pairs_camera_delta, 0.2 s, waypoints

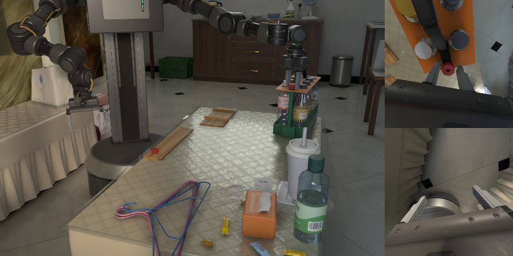R -427 -3 1453, 1 94 34, -96 11 -26, 110. L 424 -181 1517, 1 94 34, 59 27 -76, 39. Base. Camera 584, -1 -94 -34

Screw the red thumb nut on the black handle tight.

R: position x=+0 y=+0 z=+0 | L: position x=+0 y=-1 z=+0 rotation rx=-0.2 ry=-25.5 rz=-9.1 | base forward=+0 left=+0 turn_left=+0.0
